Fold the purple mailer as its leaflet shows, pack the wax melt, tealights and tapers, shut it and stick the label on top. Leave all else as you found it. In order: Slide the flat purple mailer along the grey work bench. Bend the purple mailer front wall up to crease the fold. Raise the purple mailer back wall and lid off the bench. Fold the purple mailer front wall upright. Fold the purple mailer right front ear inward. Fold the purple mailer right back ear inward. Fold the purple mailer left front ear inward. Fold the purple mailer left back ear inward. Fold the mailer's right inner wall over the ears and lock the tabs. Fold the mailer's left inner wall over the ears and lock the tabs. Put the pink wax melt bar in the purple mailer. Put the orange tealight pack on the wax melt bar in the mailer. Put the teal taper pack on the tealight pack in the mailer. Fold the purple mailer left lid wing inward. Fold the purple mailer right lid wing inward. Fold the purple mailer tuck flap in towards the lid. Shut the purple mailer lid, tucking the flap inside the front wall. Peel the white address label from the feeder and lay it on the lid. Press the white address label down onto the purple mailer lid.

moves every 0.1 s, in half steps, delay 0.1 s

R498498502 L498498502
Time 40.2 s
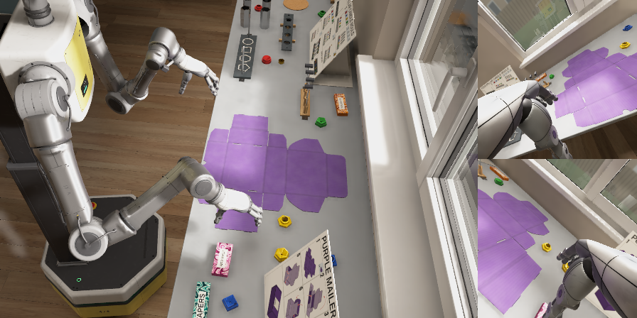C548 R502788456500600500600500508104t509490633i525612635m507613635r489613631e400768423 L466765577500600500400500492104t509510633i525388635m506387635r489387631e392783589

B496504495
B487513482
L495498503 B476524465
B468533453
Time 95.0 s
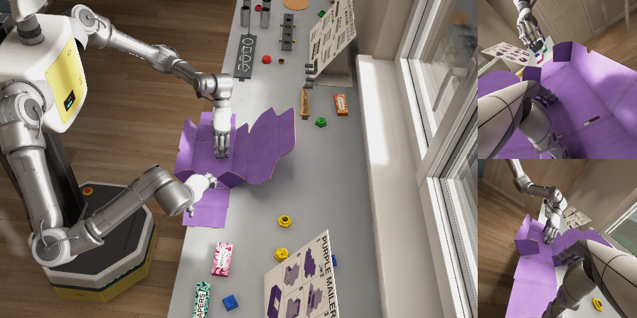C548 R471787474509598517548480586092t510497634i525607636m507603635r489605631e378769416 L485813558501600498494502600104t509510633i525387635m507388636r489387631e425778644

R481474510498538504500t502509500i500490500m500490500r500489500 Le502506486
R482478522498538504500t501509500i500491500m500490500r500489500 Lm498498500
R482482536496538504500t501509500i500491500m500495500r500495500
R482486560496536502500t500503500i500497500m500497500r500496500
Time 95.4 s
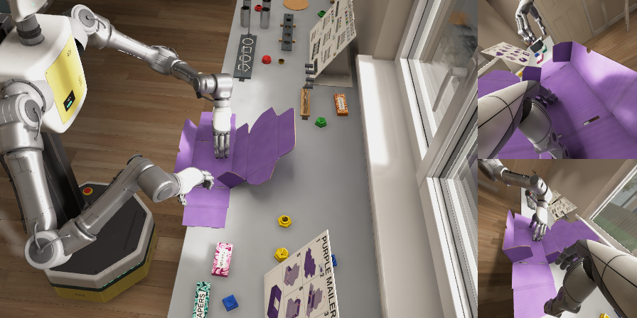C548 R467782478510599512570484569068t512508634i525594636m507591636r489592631e375772417 L485813558501600498494502600104t509510633i525387635m506387635r489387631e425779643

R485490580496536502500t500502500i500498500
R484494592498536504500t500498500i500502500m500500499
R484496596498538504500t500500499i500501500
R483502598496536504500m500499500e560550586
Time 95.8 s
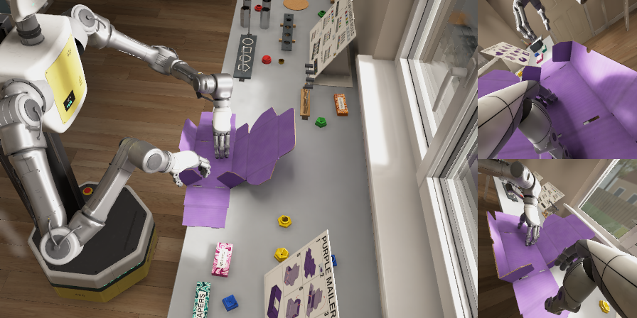C548 R464781495511599508587487548067t512509634i525594636m507591635r489590631e382780428 L485813558501600498494502600104t509510633i525387635m506387635r489387631e425779643

R479506601496536502500t500503500i500497500
R475520599498532502500 Lm498498502
R471532598498528502500
R468544592496526504500t500502500i500501499
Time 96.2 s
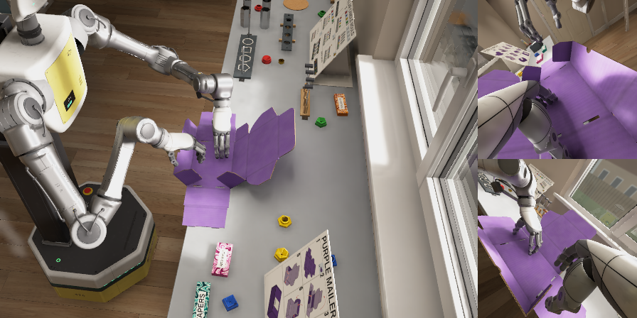C548 R458785516510599504596489527062t512512634i525591636m507589635r489590631e392790448 L485813558501600498494502600104t509510633i525387635m507387635r489387631e425779643

R465554584497522506500 Lm498499501
R466572560497514510500t500500499i500499500
R471586531498508514500t500499500
R485588510498502516500t500499500e468518504
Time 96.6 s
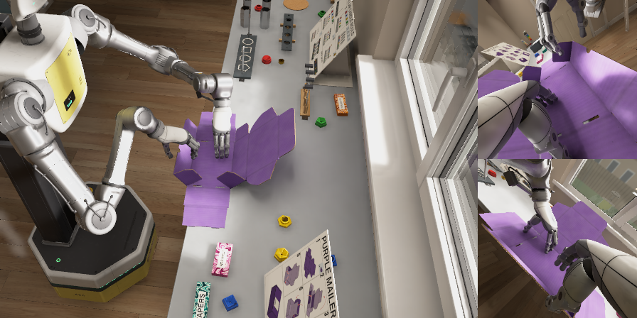C548 R452799529504600500599496515062t512512634i525591636m507589635r489590631e389798461 L485813558501600498494502600104t509510633i525387635m507386635r489387631e425779643

R500576502498500514500i500499500e479508494
R506552497499500510500e491504495 Lm498500501
R508526499501500506500e498502498
R520498498
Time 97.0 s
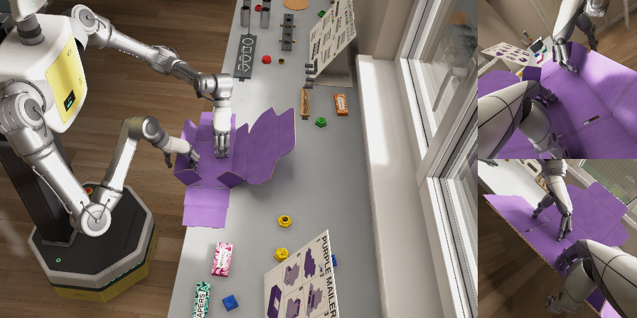C548 R451810529496600499599504515062t512512634i525590636m507589635r489590631e386799460 L485813558501600498494502600104t509510633i525387635m507387635r489387631e425779643

R534478496
R542474495500500502500
R544480497498500504500
R542488497498500504500
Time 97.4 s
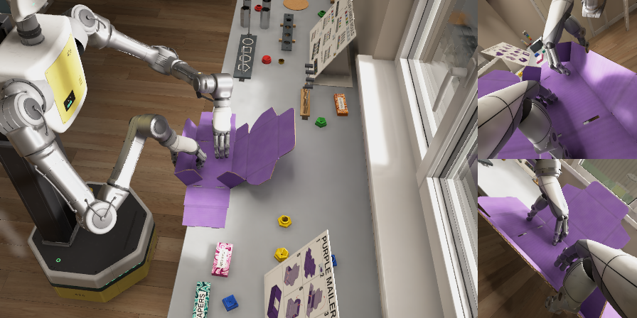C548 R460807529493600499599507515062t512512634i525590636m507589635r489590631e393796462 L485813558501600498494502600104t509510633i525387635m507387635r489387631e425779643

R540498496500500504500
R526516497500500504500 Lm498500500
R510534499498500504500
R500536498t500501500 Lm498501501
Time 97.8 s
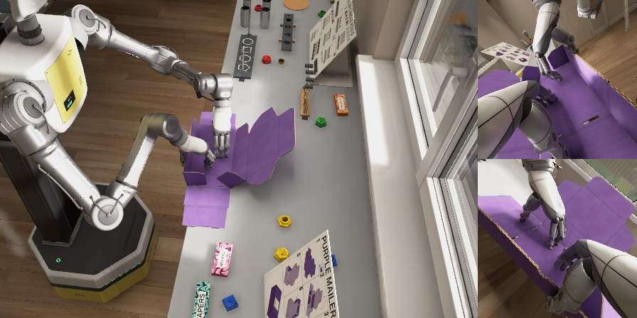C548 R465809529490599498598510515062t512511634i525590636m507589635r489590631e396795463 L485813558501600498494502600104t509510633i525387635m507387635r489387631e425779643

R500526498500500502500 L498506502
R500514498 L496476519506498501500
L494444539504494502500
Rm500502500 L488430560500490500500m501501500
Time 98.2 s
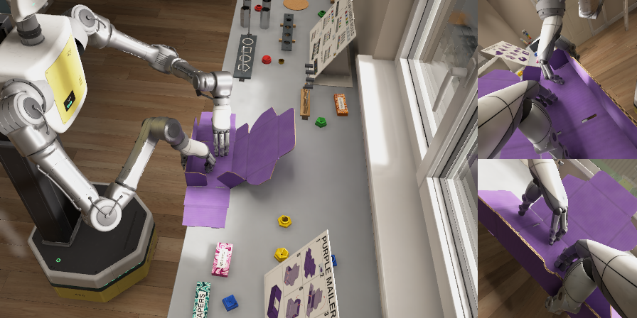C548 R466812529490600499598510515060t512512634i525588635m506588635r489590631e395796463 L485808562501600500492500600104t509510633i525387635m505387636r489387631e425777647

Rt500502500 L478438575496488500500
Rt500502501 L475446583492486501500
Rm500502501 L473450585492484501500
Ri500503501m500502501 L469456588492484499500
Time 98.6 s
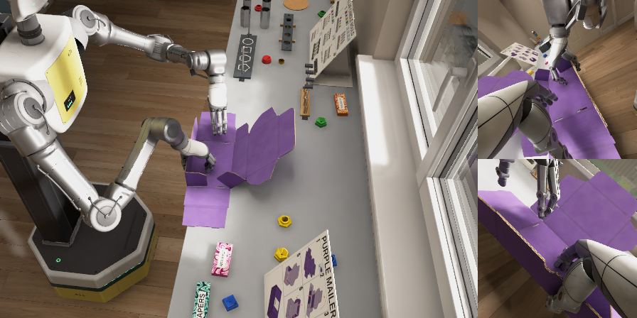C548 R466812529491600499598509515060t512513634i525588635m506589635r489590631e395796463 L480796579502600495482505598104t509510633i525387635m506388636r489387631e417773662

L463464587490486499500
Ri500503500 L451480582488488499500
Ri500504500 L438500575486490500500e398508562
Rt500500499m500503501 L427522564486492498500e383520549
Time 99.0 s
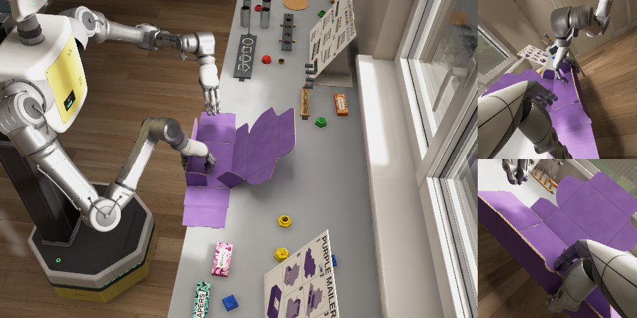C548 R465812529491600499598509515060t512513635i525588635m506589635r489590631e395796463 L471791596504599487474514595104t509510633i525387635m506388636r489387631e399772677

L421538551483494496500
Rt500499499 L417550533483496496500
Rt500499500i501504500 L417560517483496496500
L420564503483496496500
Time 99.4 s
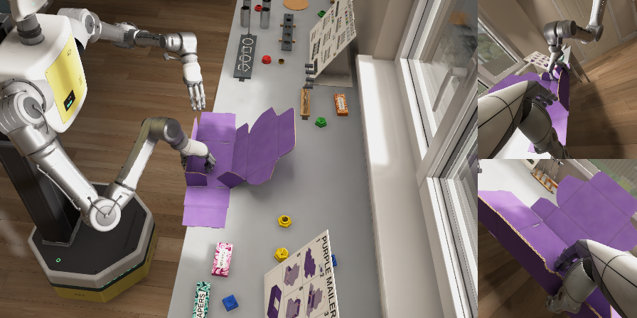C548 R465812529491600499598509515061t512512634i525589635m506589635r489590631e395796463 L454801603509596475471527592104t509510633i525387635m506388636r489387631e372778683

Ri501505500 L427562498483496496500
L453540497490498497500e430522486
hold
hold
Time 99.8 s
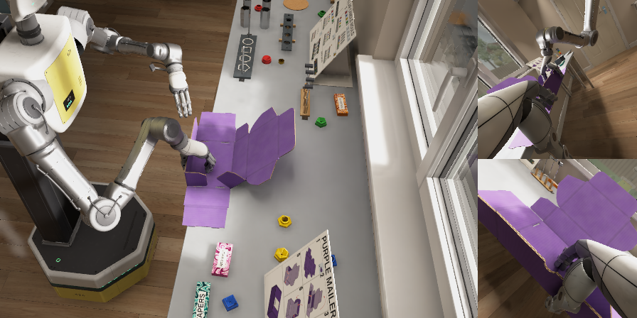C548 R465812529491600499598509515062t512512634i525589635m506590635r489590631e395796463 L444809603512594467470535589104t509510633i525387635m506388636r489387631e356782681

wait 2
Ri501506500
Rm500504501 L498500496
hold
L500500496
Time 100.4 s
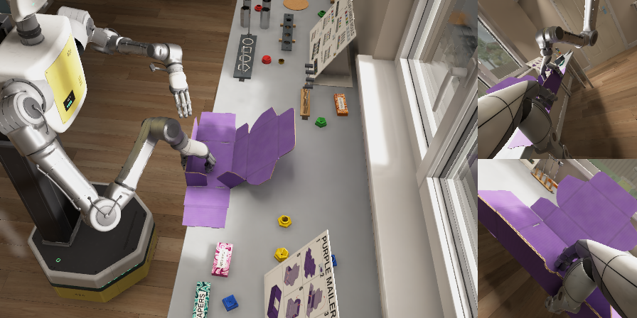C548 R465812529491600499598509515061t512512634i525589635m506589635r489590631e395796463 L444809602511594467470534589104t509510633i525387635m506388636r489387631e357782681

hold
hold
Rt500501500i500505501
Lt500497501i500498499m501499499
Lt504472505i501492497m500490498r500497499
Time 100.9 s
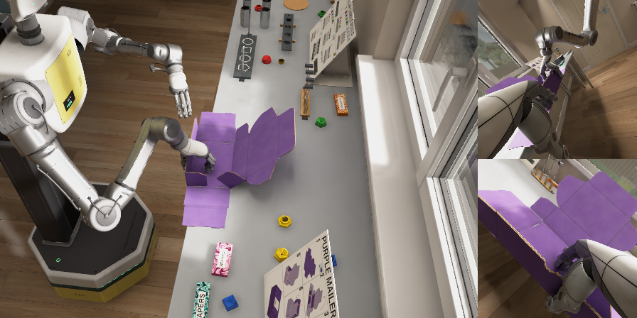C548 R465812529491600499598509515061t512512634i525589635m506590635r489590631e395796463 L444810602511594467470534589104t509510633i525387635m506388636r489387631e357782680

Lt511434500i502475487m500473494r498485495
Ri500506500 Lt517406479i504463474m499463488r495472487
Rm501503501 Lt517416465m499466483r493466479
Lt511449469i502483484m499475482r495479486
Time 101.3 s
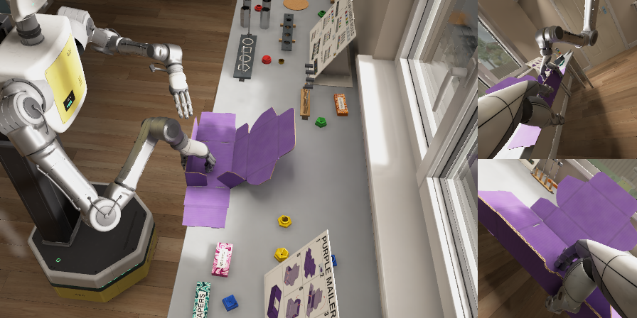C548 R465812529491600499598509515061t512512634i525589636m506590635r489590631e395796463 L444810602511594467470534589051t525418621i528354614m506349624r484359619e357782680

Li501493493m499485486r497489491
Li500499499m499494494
Lt500501500i501504504m500524517r500509507
Lt499505500i502515513m500587521r503559520
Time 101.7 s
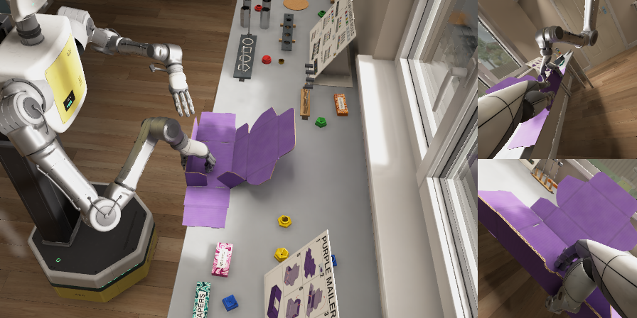C548 R465812529491600499598509515061t512512634i525589636m506590635r489590631e395796463 L444810602511594467470534589039t530398604i529349609m505336612r481348610e357782680

Rt500500501 Lt498514499i503523517m501616479r507603492
Lt498514498i502525516m501587438r507594448
Lt498510499m501535444r505549439
Rt500501500 Lt499506501i500510504
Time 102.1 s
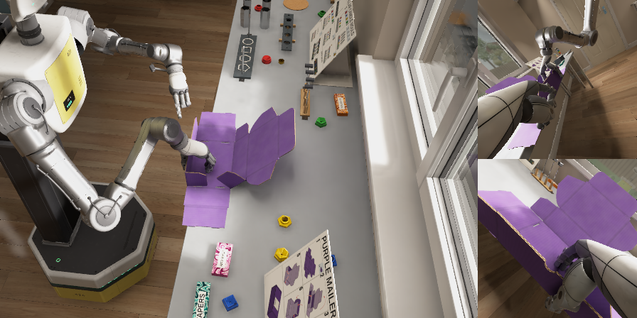C548 R465812529491600499598509515062t512512635i525589636m507590635r489590631e395796463 L444810602511594467470534589000t528411602i532377629m506458578r489461578e357782680

Lm500500495
Lt500502500r500499494
Rt500500499i500501499m500501500r500497500 L511500489t500501501
Ri500500499m500499500r500494500 L531504472t500501500m500500497
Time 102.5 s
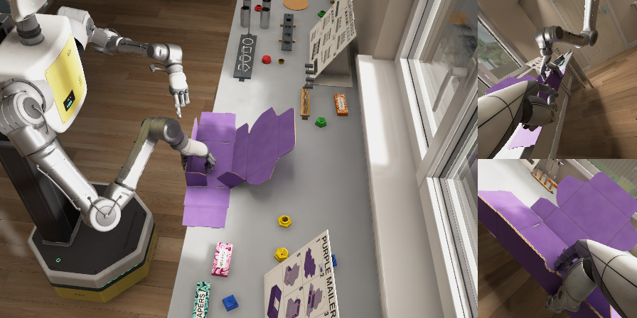C548 R465812529491600499598509515061t512512634i525589635m506590635r489590631e395796463 L445810602511594467470534589000t527414602i531381631m505457575r490460565e358783680

Ri500499500r500494500 L548508463
L554508464
L558504476500502500500m501500497
L563500489500508500500
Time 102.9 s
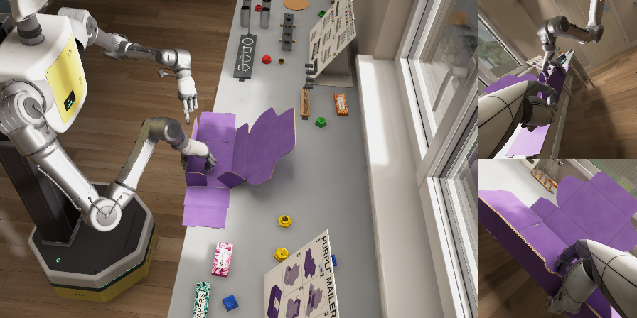C548 R466812529491600499598509515061t512512634i525588635m506589635r489584631e395796463 L456812595510594467470534589000t527414602i531381631m505457574r490460564e371786675

L566496493500514498500
L565496485500518498500m500500497e584494477
Rt500501500i500499500m500499500r500499500 L561496471500518500500
Ri500501500m500501500r500506500 L556498460500520500500i498500501
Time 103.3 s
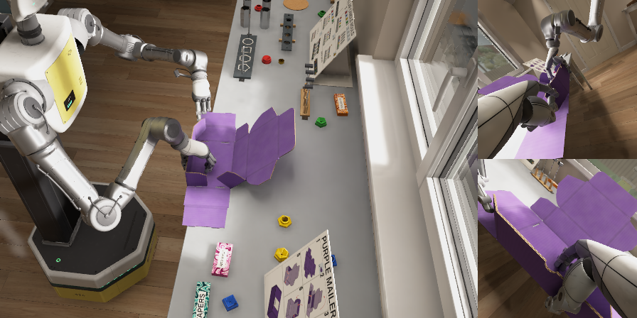C548 R466812529491600499598509515060t512512634i525588635m506589635r489584631e395796463 L470811592506594466482535592000t527414602i533382631m506457572r490460564e388785671

L547498451500522500500
L536496444500526498500i498499500m500500497
L526496443502528498500i498498499
Ri500499501m500498501r500493500 L518496448504532500500
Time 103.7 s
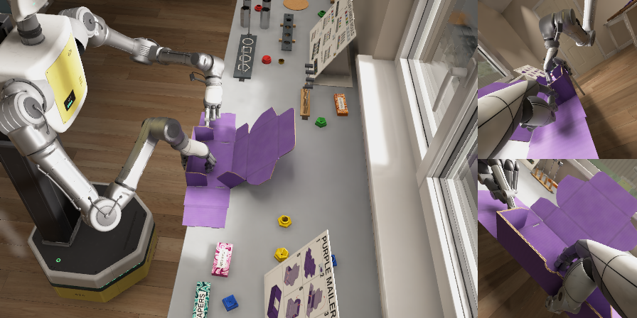C548 R466812529491600499598509515060t512512634i525588635m506589635r489590631e395796463 L478811581500594465499535594000t527415602i531383632m505457571r490460564e404783663

L511494455506534499500
L503490457512532499500
R494510499i500499500m500499500 L497488458518530496500
L490486461521528494500i501498499
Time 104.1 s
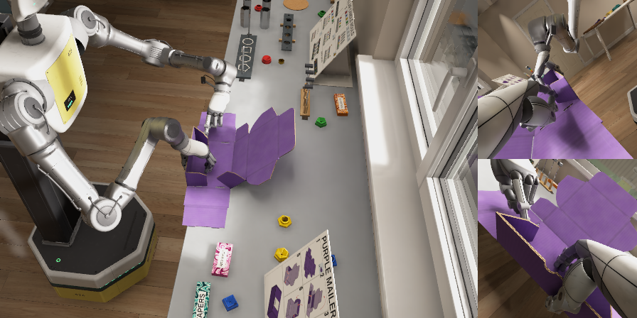C548 R466812529491600499598509515059t512512634i525588635m506588635r489583632e395796463 L479810573494596474522527594000t527415602i529382631m505457570r490460564e418779655

L482484464521528494500i501498499
L478482468523526491500i502498499
L481486476519520494500
L489492487510510497500
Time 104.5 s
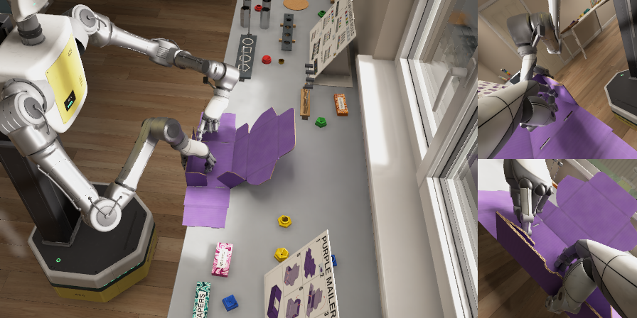C548 R466812529491600499598509515060t512512634i525588635m506589635r489583632e395796463 L476807567496599490540511591000t527415602i531381631m505457570r490460564e426774650

hold
hold
Li502498499
hold
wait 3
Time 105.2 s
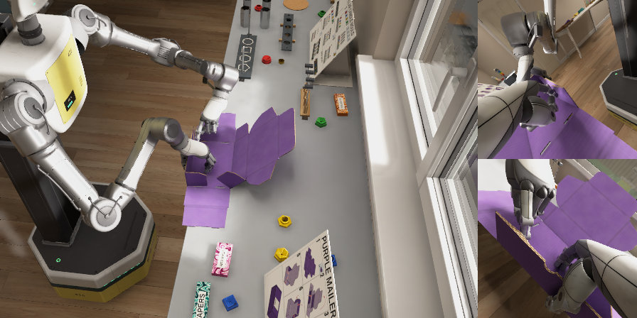C548 R466812529491600499598509515060t512512634i525588635m506588635r489583632e395796463 L475807567496599491541510591000t527415602i530382631m505457570r490460564e427774649

Li502498500
hold
Li503498499
Li503497499
L503502506496496502500
L512506515487486506500
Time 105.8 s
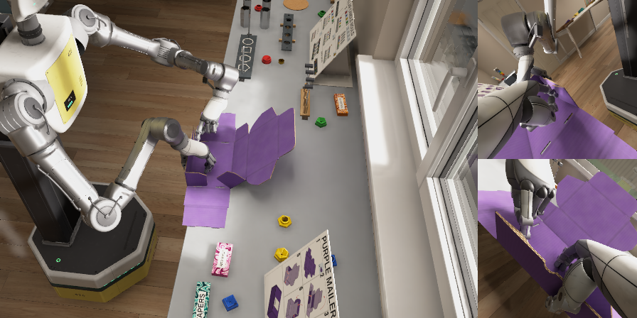C548 R466812529491600499598509515060t512512634i525588635m506588635r489583632e394796463 L475807567495599490539511591000t527415602i532380631m505457570r490460564e426774650

L517510526481478506500
L514514533479474506500
L508512533478474504500i500500499
L506512534480472504500
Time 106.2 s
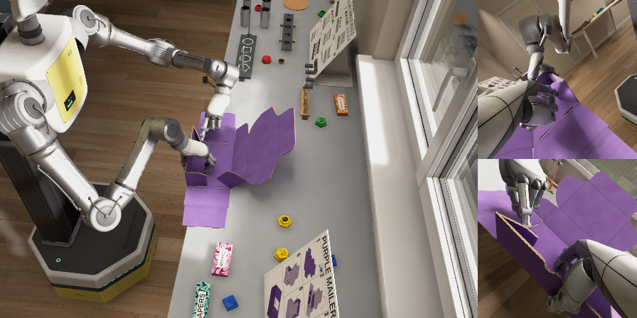C548 R466812529491600499598509515060t512512634i525588635m506588635r489583632e394796463 L478810573494596474522527594000t527415602i533379631m505457570r490460564e418778655

L500508536486470504500i499500499
L494506539492468501500i499501500
L485502544496468498500
L477502551498466500500i499501501
